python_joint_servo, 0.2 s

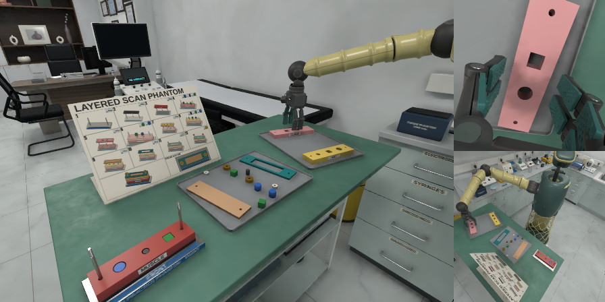R joints 134 70 33 91 -77 -74 -36, 698 -644 57, 1 -1 -100, 75 -66 1, 68. Torso joints 627. Camera 404 385 431, 48 -75 -44, -85 -53 -2
arm.servo_j([2.331, 1.220, 0.571, 1.592, -1.342, -1.299, -0.627])
arm.gripper.move(0.068)
torso.move(0.627)

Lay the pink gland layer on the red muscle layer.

arm.servo_j([2.312, 1.218, 0.563, 1.588, -1.344, -1.273, -0.631])
